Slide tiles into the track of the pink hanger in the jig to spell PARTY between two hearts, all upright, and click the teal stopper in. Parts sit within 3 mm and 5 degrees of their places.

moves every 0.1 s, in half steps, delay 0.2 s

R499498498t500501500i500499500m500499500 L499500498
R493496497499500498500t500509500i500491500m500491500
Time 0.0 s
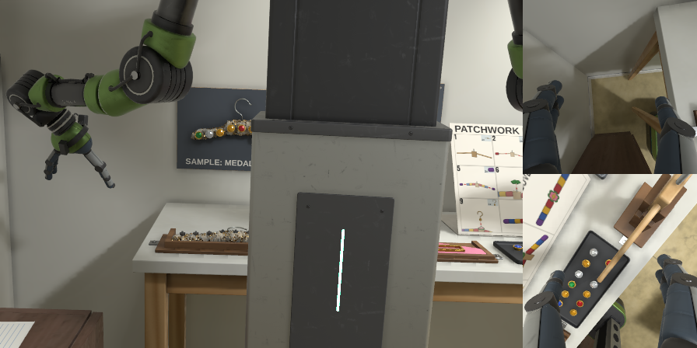C512 R701576553516597517567502426126t500425646i512574647m488574647e624509499 L397575579499587550598511484126t500575645i512426647m488426647e454511512

R482492495498498494500t500512500i500488500m500488500
R458480492497494488500t500511500i500489500m500489500
R431468487495490482500t500510499i500490499m500490499
R397456487496482476500t500511500i500489500m500489500
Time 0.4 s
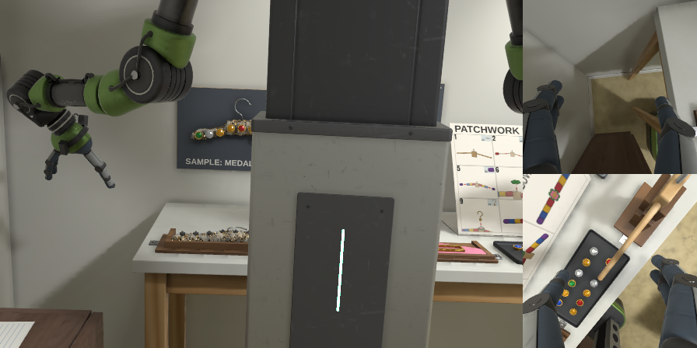C512 R700575553518597517567500426112t500435646i512564647m488564647e623510499 L397575580499587550598511484126t500575645i512426647m488426647e454511512

R367450489501470473500t500511500i500489500m500489500
R348458504509456474500t500504500i500499500m500499500
R339478519517444479500t500514500i500489500m500489500
R340504538526438485500t500503500i500497500m500497500
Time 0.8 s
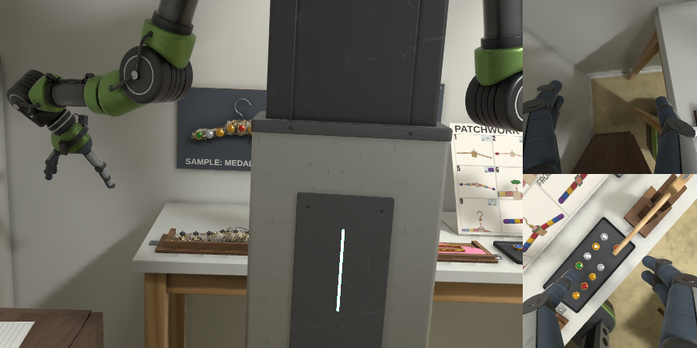C512 R682568551530594518575489435088t500447646i512552647m488552647e605515493 L397575580499587550598511484126t500575645i512426647m488426647e454511512

R343524550530436491500t500504500i500496500m500496500
R347536555531438496500t500512499i500490500m500490500
R347542555529440497500t500500499i500499500m500499500
R346546554527440496500t500498500
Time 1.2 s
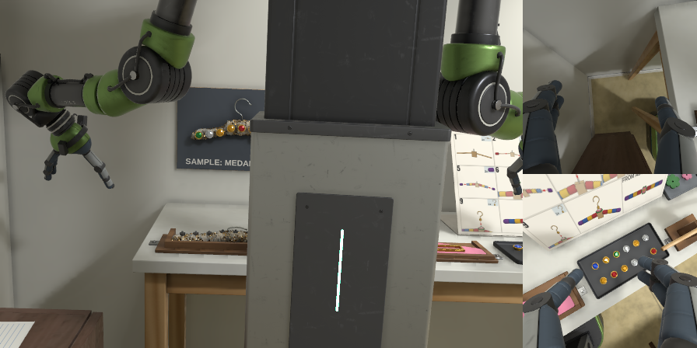C512 R654568559527587542593488464078t500453646i512547647m488547647e585516483 L396576580499587550598511484126t500575645i512426647m488426647e454511512

R344546552524438496500
R346546554521434495500
R348548557518432495500
R362550557517434496500
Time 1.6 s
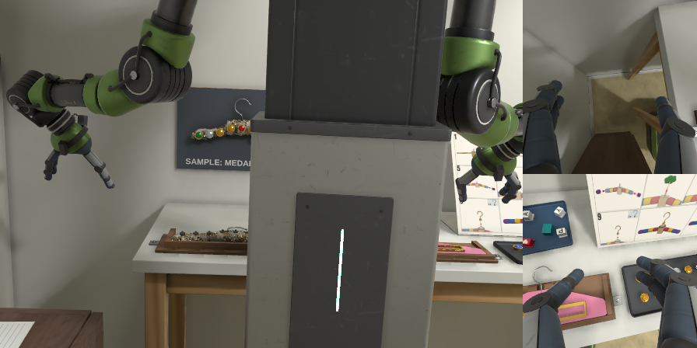C512 R627575569511578561599488497075t500453646i512546647m488546647e578515475 L396576580499587550598511484126t500575645i512426647m488426647e454511512

R384548557514440495500
R415540550511454498500
R446530539507470500500
R474520525506482501500
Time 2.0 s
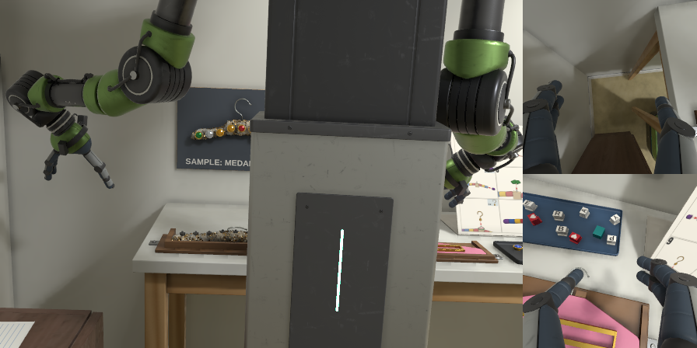C512 R604583579490572568593483532076t500453646i512546647m488546647e583516475 L396576580499587550598511484126t500575645i512426647m488426647e454511512

R489508512
hold
hold
hold
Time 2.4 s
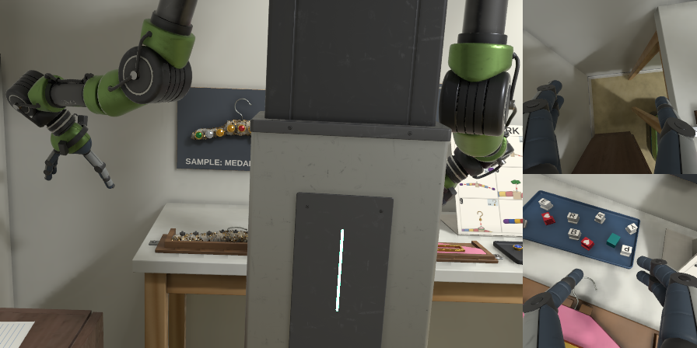C512 R598587583482570569589482541076t500453646i512546647m488546647e587516479 L396576580499587550598511484126t500575645i512426647m488426647e454511512

R502500499
hold
hold
R502500496
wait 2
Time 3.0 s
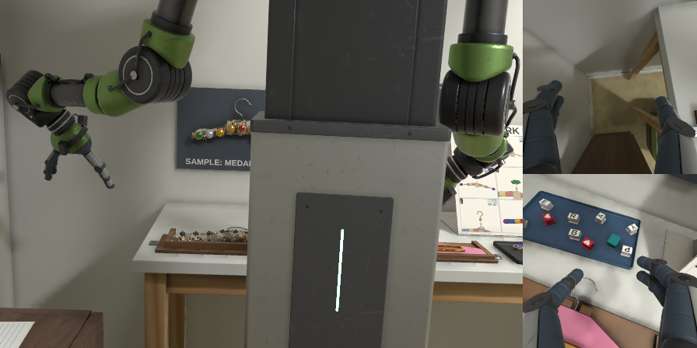C512 R598587583482570569589482542076t500453646i512546647m488546647e587516480 L396576580499587550598511484126t500575645i512426647m488426647e454511512

hold
L504496499
L515496504501502502500
L530494509502506503500
L557488517504512507500
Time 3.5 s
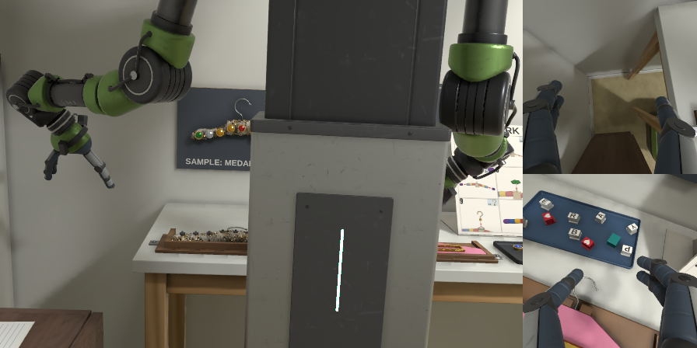C512 R598587583482570569589482542076t500453646i512546647m488546647e587516480 L397575580499587550598511484126t500575645i512426647m488426647e454511512

L585482522506518508500
L613474528508524512500
L632468527511528512500
L646460520513530513500
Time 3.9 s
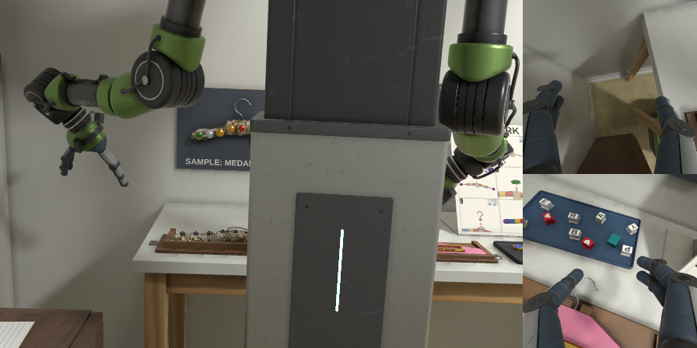C512 R598587583482570569589482541076t500453646i512546647m488546647e587516480 L407573583499585552596515477126t500575645i512426647m488426647e460513510

L652452511515532514500
L651446499513532513500
L645442489515532512500
R502498499 L629444480514528510500
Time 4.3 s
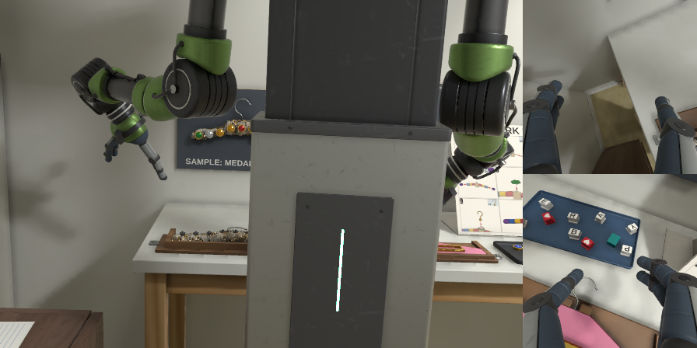C512 R598587583482570569589482541076t500453646i512546647m488546647e587516480 L432567587502582558589525462126t500575645i512426647m488426647e474516502

L611448478513526508500
L583458480511520505500
L556470484507514503500
L529484490
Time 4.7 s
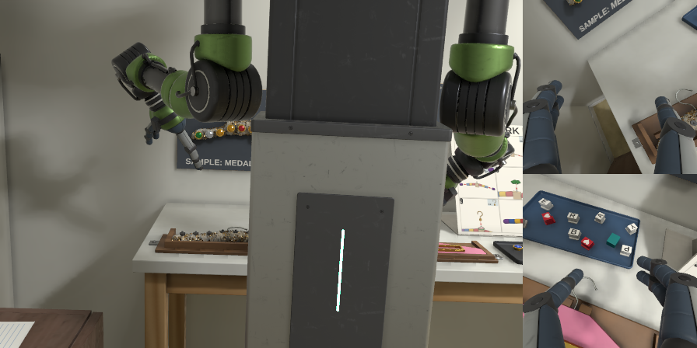C512 R599587583482570569589482542076t500453646i512546647m488546647e587516480 L453557584506578563580534450126t500575645i512426647m488426647e485516490

L513492494
hold
hold
hold
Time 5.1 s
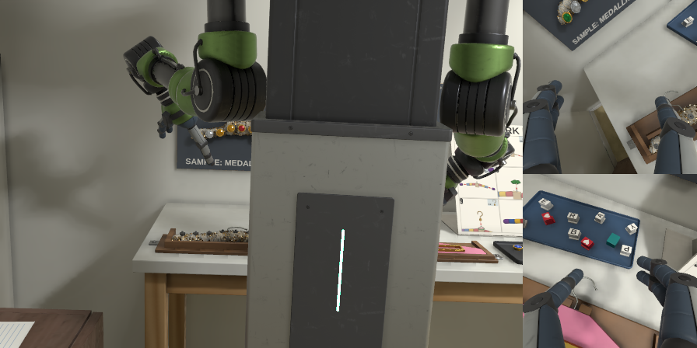C512 R599587583482570569589482542076t500453646i512546647m488546647e587516480 L459554583508576564577536447126t500575645i512426647m488426647e488516485

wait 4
L501498497 B500498503
B498493510
B496485521
B494476533
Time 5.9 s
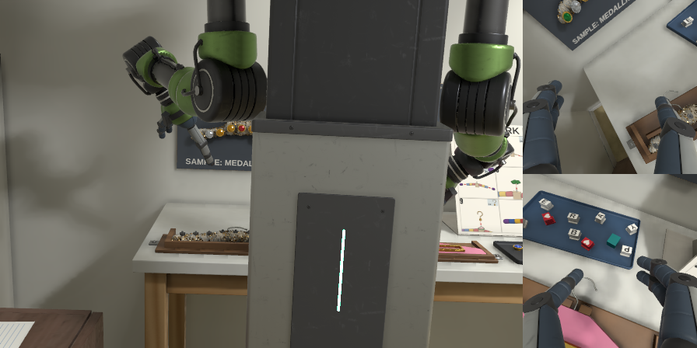C512 R598587584482570569589482542076t500453646i512546647m488546647e587516480 L459554582508576564577536448126t500575645i512426647m488426647e488516485

B493468544
R507500496 B492461553
B491455561
B491450568
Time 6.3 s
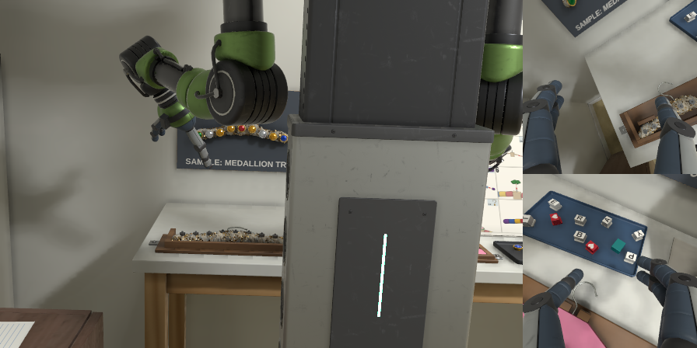C512 R596587586474570566584482551076t500453646i512546647m488546647e595516482 L458554570501576565583536456126t500575645i512426647m488426647e496515477

B491447574
B490445577
B490444578
B490444578
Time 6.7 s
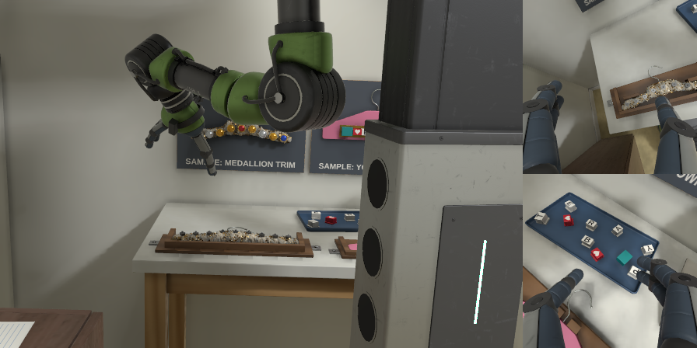C512 R593587592461570559571482568076t500453646i512546647m488546647e613516489 L461554547488576564590536475126t500575645i512426647m488426647e517516465

B490445576
L500500500 B490448573
B491451567
B491456561
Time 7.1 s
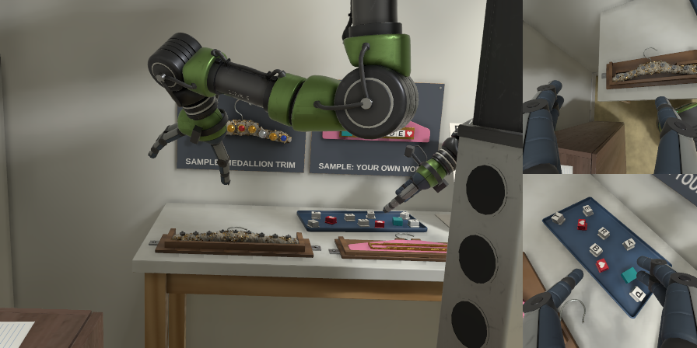C512 R588587597448570549554482582076t500453646i512546647m488546647e630516501 L470554522473576559593536496126t500575645i512426647m488426647e543516456

B492463552
B494470543
B495477532
B496485522
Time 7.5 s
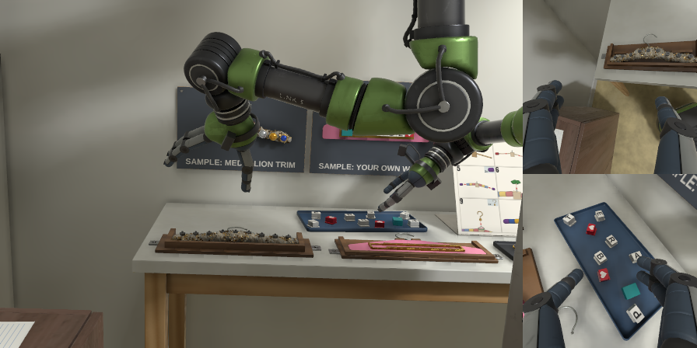C512 R583587600441570539539482591076t500453646i512546647m488546647e642516514 L480554506463576553592536512126t500575645i512426647m488426647e564516453

B498493510
hold
hold
hold
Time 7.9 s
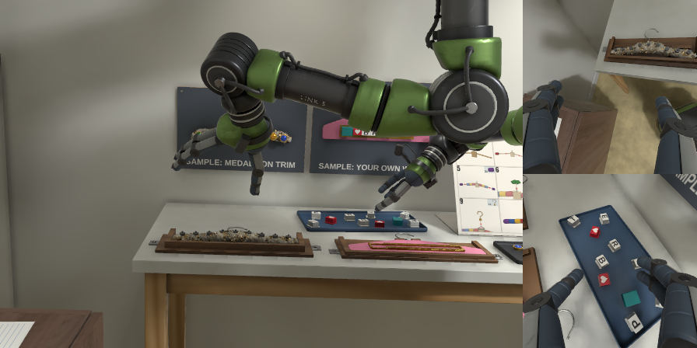C512 R581587601439570536533482593076t500453646i512546647m488546647e646516519 L483554501460576551592536517126t500575645i512426647m488426647e573516453

hold
hold
hold
R502498498 L502502498
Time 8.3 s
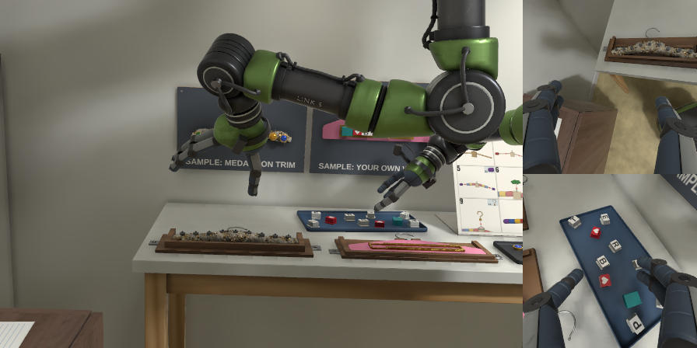C512 R581587600439570536534482593076t500453646i512546647m488546647e646516519 L482554501461576551592536517126t500575645i512426647m488426647e572516453

Re501512496 L500512498e500512500
R500496498e502524492 L500524498e500524500
Re504536489 L500532498e500536500
Re504540489 L502536498e500540500
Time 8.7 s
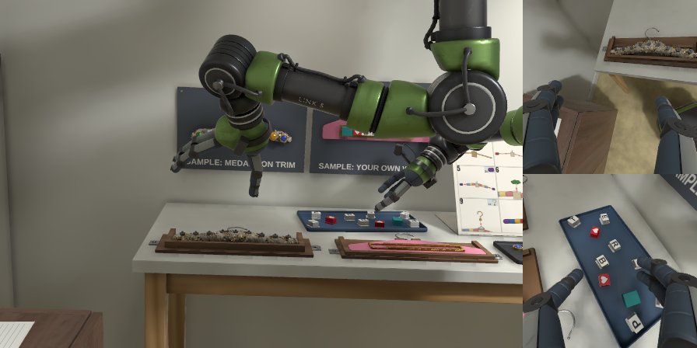C512 R581587600439570536534482593076t500453646i512546647m488546647e646517519 L483555501461576551592536517126t500575645i512426647m488426647e572516453

R502500498e504540491 L502536498e500540500
Re502534492 L502532498e500536500
L500524498e500526500
L500514498e500516500
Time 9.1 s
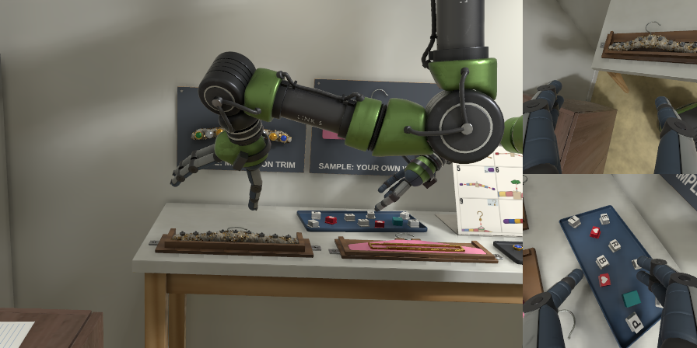C512 R581587600439571536534482593076t500453646i512546647m488546647e647523517 L483562501461576551592536517126t500575645i512426647m488426647e572522453

hold
hold
hold
R485492501502500500500t500503500i500497500m500497500
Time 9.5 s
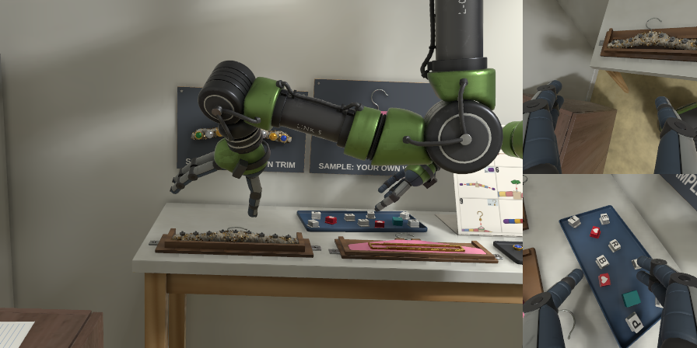C512 R581587600439570536534482593076t500453646i512546647m488546647e647526516 L483564501461576551592536517126t500575645i512426647m488426647e572526453

R464488505504502503500t500511500i500489500m500489500
R426494512509502504500t500511500i500489500m500489500
R393510516513504507500t500512500i500488500m500488500
R375528516513504505500t500512500i500488500m500488500
R377538515513506505500t500512500i500488500m500488500
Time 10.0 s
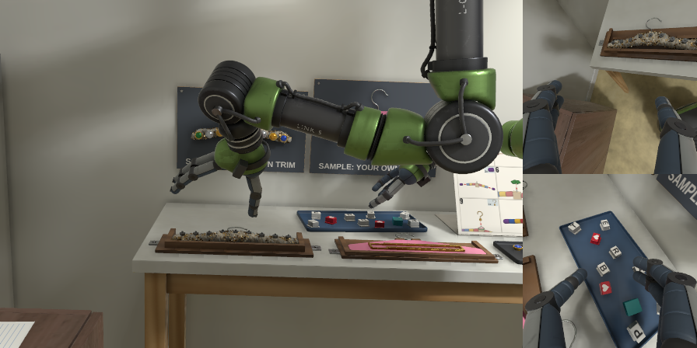C512 R576585601438569538535481592061t500461646i512538647m488538647e647527518 L483564501461576551592536517126t500575645i512426647m488426647e572526453

R404536512512504502500t500513500i500487500m500487500
R436530506510504502500t500507498i500495499m500495499
R467518502t500521492i500483495m500483495
Rt500506498i500495498m500495498
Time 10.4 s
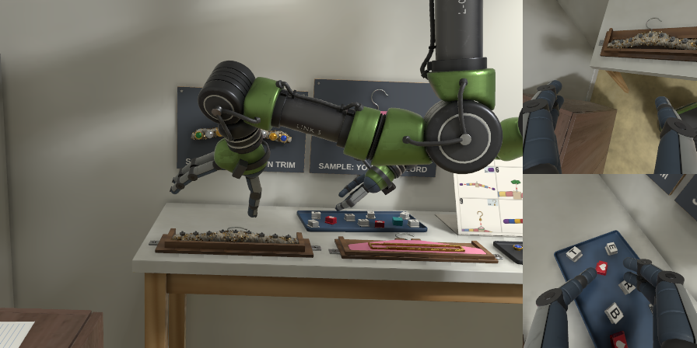C512 R555591605438565545538474589034t500474646i512525647m488525647e643527527 L483564501461576551592536517126t500575645i512426647m488426647e572526453

Rt500519493i500484495m500484495
Rt500492504i500505502m500505502
hold
hold
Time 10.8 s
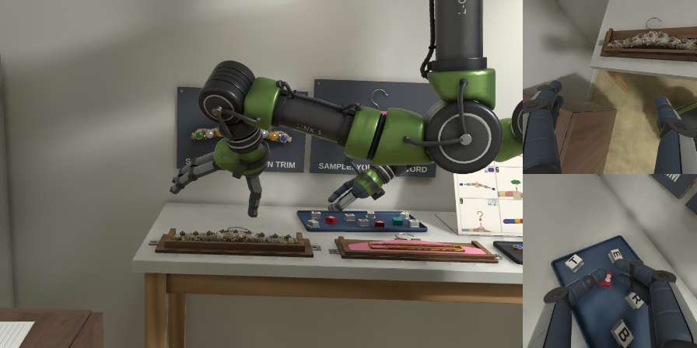C512 R551593605438563547539472588009t500488642i512514644m488514644e642527529 L483564501461576551592536517126t500575645i512426647m488426647e573526453

hold
Ri500501501m500501501
R500498498
hold
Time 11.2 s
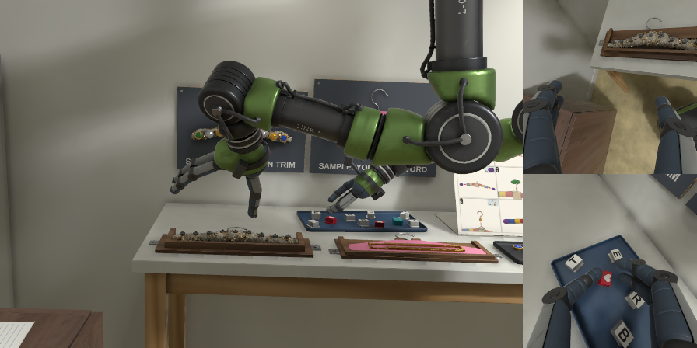C512 R551593605438563547539472588023t500480645i512520646m488520646e641527529 L483564501461576551592536517126t500575645i512426647m488426647e572526453

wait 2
R500500500
R498504500
R496510501
R496516501
R498524500502502500500
R500528500
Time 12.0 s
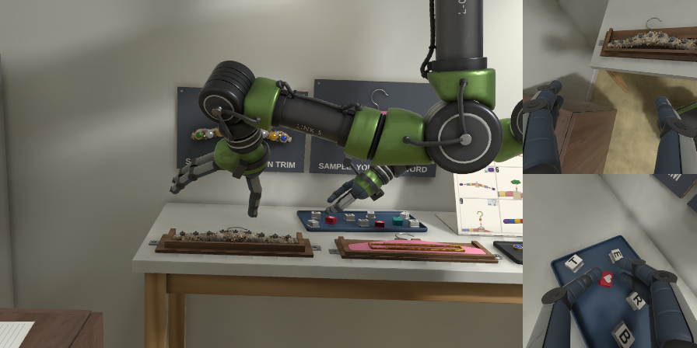C512 R550594605438563547539472588023t500480645i512519647m488519647e641527529 L483564501461576551592536517126t500575645i512426647m488426647e572526453

R500524498
R500516498
R502508498
hold
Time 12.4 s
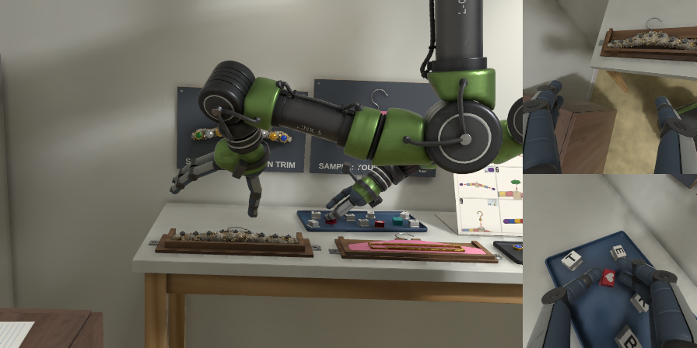C512 R550598605439563548539472587023t500480645i512519647m488519647e640527531 L483564501461576551592536517126t500575645i512426647m488426647e572526453

hold
Rt500504500i500495500m500495500
Rt500505500
Rt500505500i500494500m500494500
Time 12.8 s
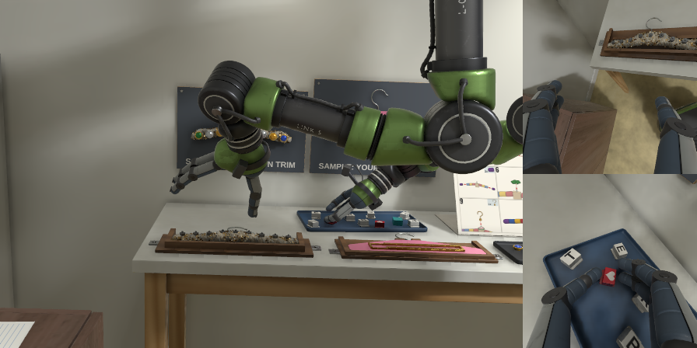C512 R550600605439563548539472587023t500480645i512519647m488519647e640527531 L483564501461576551592536517126t500575645i512426647m488426647e572526453

Rt500502499i500498499m500498499
Rt500505498i500496498m500495498
Rt500506498i500495498m500494498
hold
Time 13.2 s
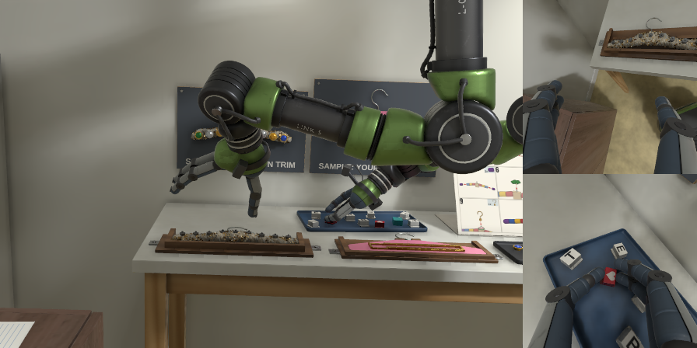C512 R550600605439563548539472587013t500484645i512514646m488515647e640527531 L483564501461576551592536517126t500575645i512426647m488426647e572526453

hold
Rm500493498
hold
hold
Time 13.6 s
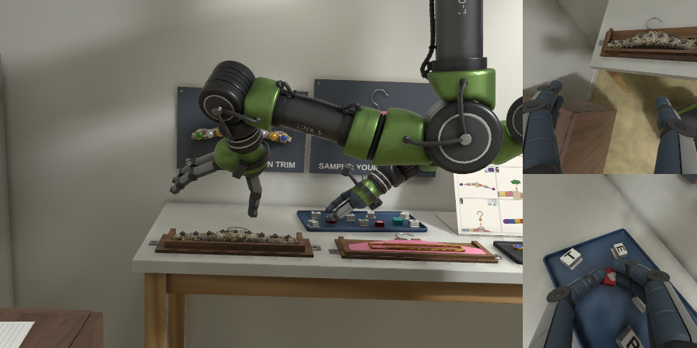C512 R550600605439563548539472587009t500487645i512509645m488515647e640527531 L483564501461576551592536517126t500575645i512426647m488426647e572526453

R500490498
R501480496500498500500
R503466486498494502500
R506454471498490502500
R509444443495480503500
R513438413493468505500
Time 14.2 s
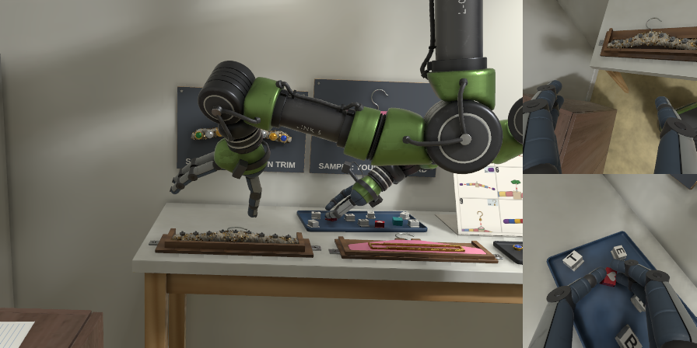C512 R550597605438563547538472588009t500487645i512509645m488515647e641527530 L483564501461576551592536517126t500575645i512426647m488426647e572526453

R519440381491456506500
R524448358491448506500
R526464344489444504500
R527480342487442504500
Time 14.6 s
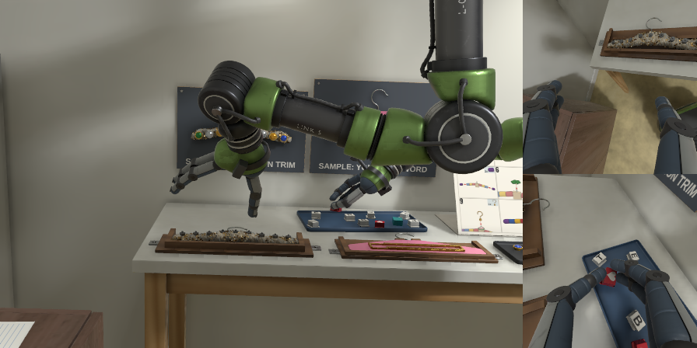C512 R551587592430563534524476594009t500487645i512509645m488515647e646527523 L483564501461576551592536517126t500575645i512426647m488426647e572526453

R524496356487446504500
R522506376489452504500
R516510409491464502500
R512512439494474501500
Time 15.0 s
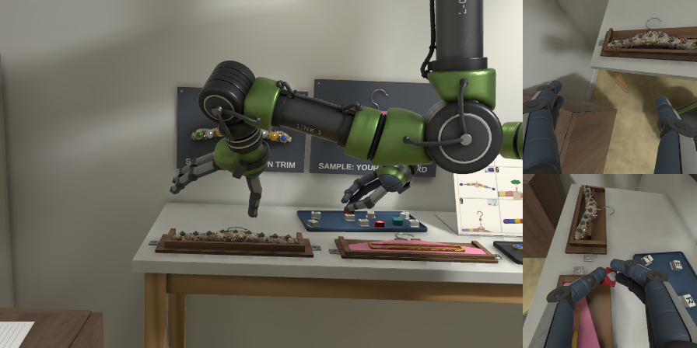C512 R555583565422563506493483598009t500487645i512509645m488515647e653526515 L483564501461576551592536517126t500575645i512426647m488426647e572526453

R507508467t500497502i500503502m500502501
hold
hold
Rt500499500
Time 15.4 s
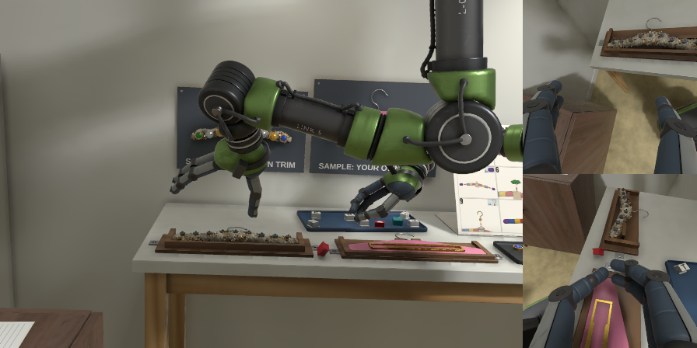C512 R558584552422562490476486596003t500489644i512510645m488509645e655526514 L483564501461576551592536517126t500575645i512426647m488426647e572526453

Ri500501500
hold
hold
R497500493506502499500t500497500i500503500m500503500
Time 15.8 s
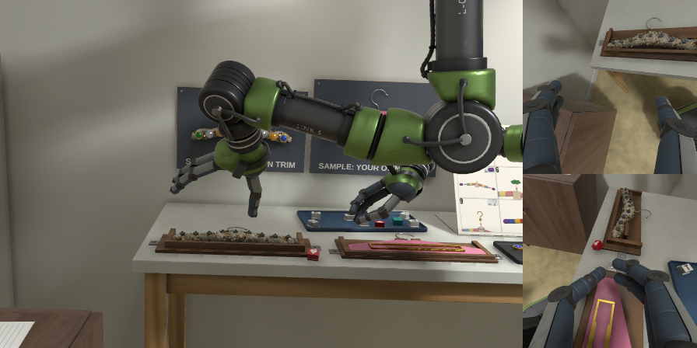C512 R558585551422562489476487596009t500486645i512512647m488512647e655526514 L483564501461576551592536517126t500575645i512426647m488426647e572526453

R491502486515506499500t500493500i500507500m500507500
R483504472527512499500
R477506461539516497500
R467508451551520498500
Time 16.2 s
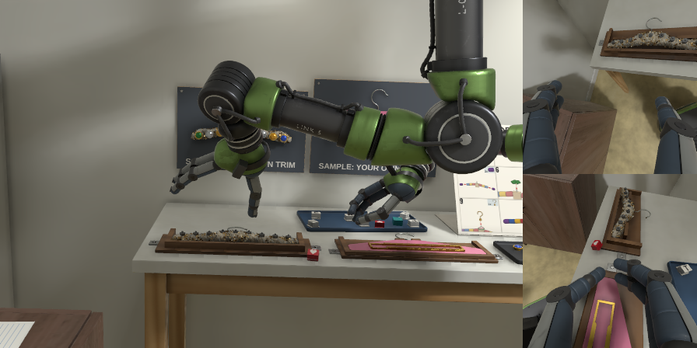C512 R557585551422563492477484596014t500484645i512515647m488515647e656525514 L483564501461576551592536517126t500575645i512426647m488426647e572526453

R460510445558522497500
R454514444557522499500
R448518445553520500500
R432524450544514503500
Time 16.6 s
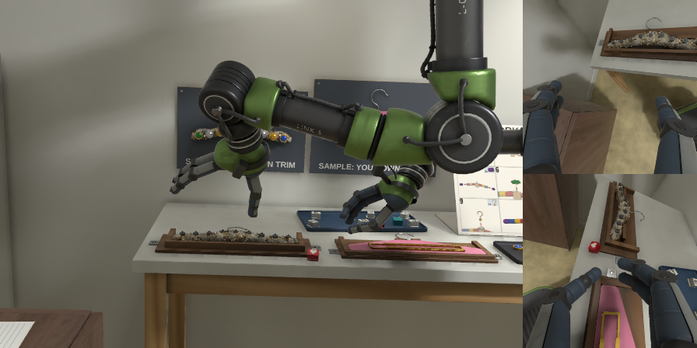C512 R552587544425564518486459590023t500480645i512519647m488519647e667523515 L483564501461576551592536517126t500575645i512426647m488426647e572526453

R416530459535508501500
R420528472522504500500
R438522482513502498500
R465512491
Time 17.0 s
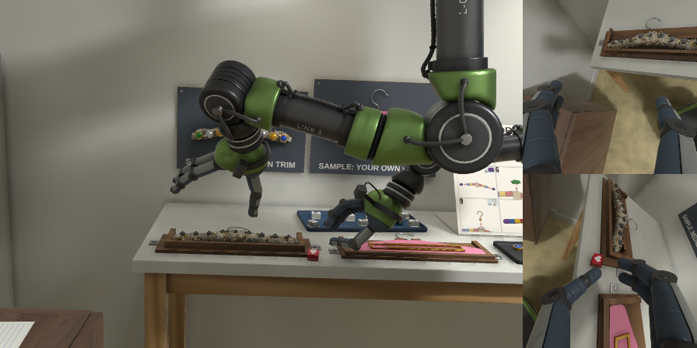C512 R541591536428555542494435576023t500479645i512519647m488519647e663525526 L483564501461576551592536517126t500575645i512426647m488426647e572526453

R487504495
hold
R502498498500500500500
hold
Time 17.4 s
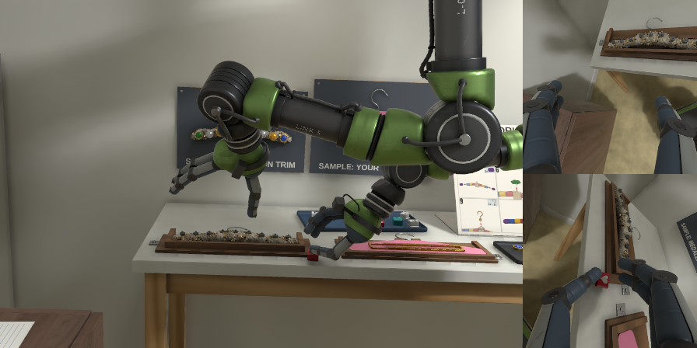C512 R532594534428553545495431572023t500479645i512519647m488519647e654526526 L482565501461576551592536517126t500575645i512426647m488426647e572526453

hold
hold
R502502502491496502500
R503506505485494505500
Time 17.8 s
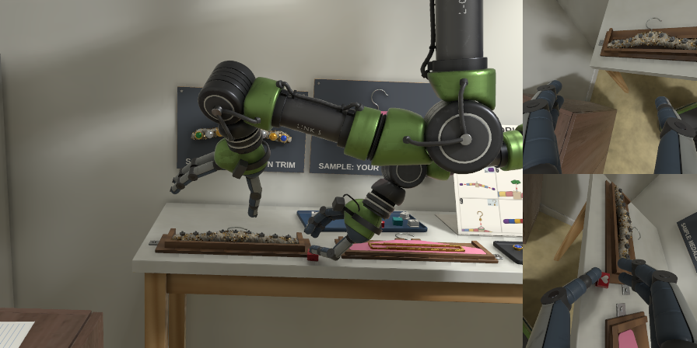C512 R532594534428553545495431572023t500479645i512519647m488519647e653526526 L483564501461576551592536517126t500575645i512426647m488426647e572526453

R505512507480492506500
R502518509483492505500
R502522511487496504500
R500524510
